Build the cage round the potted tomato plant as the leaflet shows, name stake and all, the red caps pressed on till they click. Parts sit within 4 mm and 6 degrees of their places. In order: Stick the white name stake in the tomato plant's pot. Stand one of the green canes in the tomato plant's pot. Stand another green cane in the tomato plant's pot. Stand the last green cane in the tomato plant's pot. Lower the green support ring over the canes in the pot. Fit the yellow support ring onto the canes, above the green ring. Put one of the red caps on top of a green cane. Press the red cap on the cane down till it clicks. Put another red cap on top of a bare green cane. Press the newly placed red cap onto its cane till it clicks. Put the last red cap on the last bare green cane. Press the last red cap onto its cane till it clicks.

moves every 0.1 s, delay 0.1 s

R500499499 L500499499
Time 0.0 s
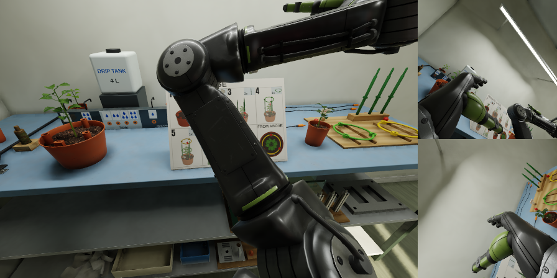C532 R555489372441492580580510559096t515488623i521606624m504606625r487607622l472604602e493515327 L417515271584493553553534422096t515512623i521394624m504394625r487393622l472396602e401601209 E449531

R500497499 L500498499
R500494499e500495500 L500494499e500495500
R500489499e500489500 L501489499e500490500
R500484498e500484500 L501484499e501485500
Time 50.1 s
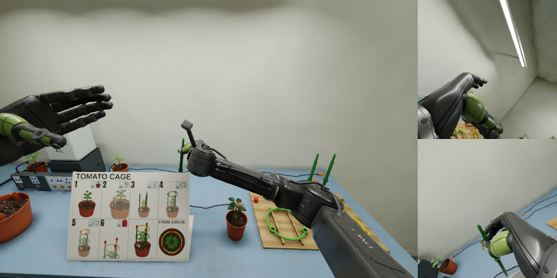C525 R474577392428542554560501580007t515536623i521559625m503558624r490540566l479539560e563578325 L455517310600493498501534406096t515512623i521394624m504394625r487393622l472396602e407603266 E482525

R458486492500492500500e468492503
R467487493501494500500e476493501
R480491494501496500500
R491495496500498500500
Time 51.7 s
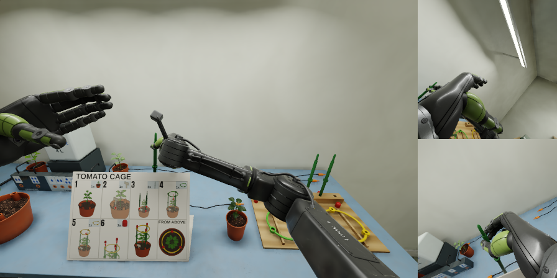C525 R453571388421542545550501587007t515536623i521559625m503558624r490540566l479539560e548574326 L455517310600493498501534406096t515512623i521394624m504394625r487393622l472396602e408603266 E482525

hold
hold
hold
hold
hold
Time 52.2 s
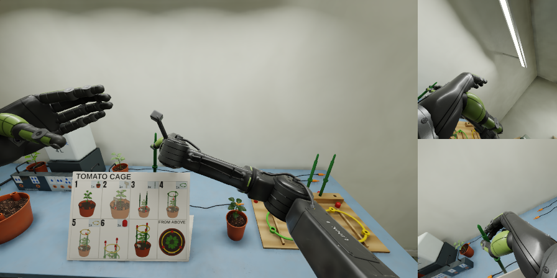C525 R453571388421542545550501587007t515536623i521559625m503558624r490540566l479539560e548574326 L455517310600493498501534406096t515512623i521394624m504394625r487393622l472396602e408603266 E482525

B501503500
B503510500
B506518500
B509525500
B512532500
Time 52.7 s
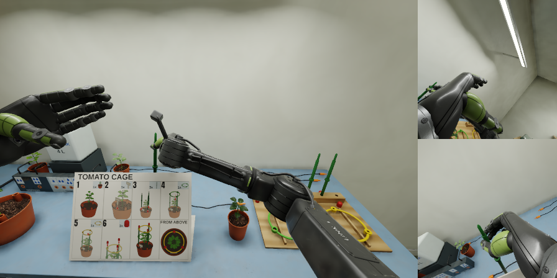C525 R453570388421542545550501587007t515536623i521559625m503558624r490540566l479539560e546574326 L455517310600493498501534406096t515512623i521394624m504394625r487393622l472396602e406603266 E482525

B514539500
B515545500
B517550500
B519554500
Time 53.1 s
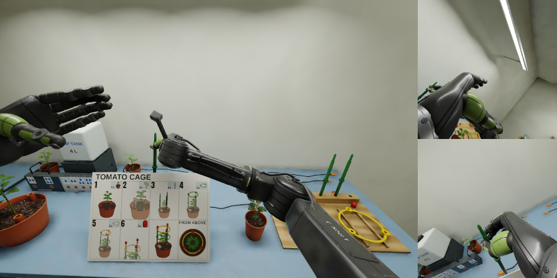C525 R453571388421542545550501587007t515536623i521559625m503558624r490540566l479539560e547574326 L455518310600493498501534406096t515512623i521394624m504394625r487393622l472396602e407604266 E482525

B520557500
B521561500
B522562500
B522563500
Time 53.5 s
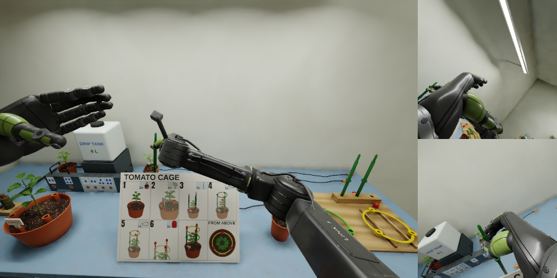C525 R453571388421542545550501587007t515536623i521559625m503558624r490540566l479539560e548574326 L455517310600493498501534406096t515512623i521394624m504394625r487393622l472396602e407603266 E482525

B522563500
B521562500
B521561500
B520558500
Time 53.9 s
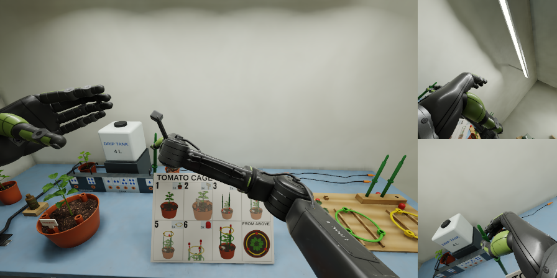C525 R453571388421542545550501587007t515536623i521559625m503558624r490540566l479539560e548574326 L455517310600493498501534406096t515512623i521394624m504394625r487393622l472396602e408603266 E482525

B519554500
B517549500
B516544500
B513538500
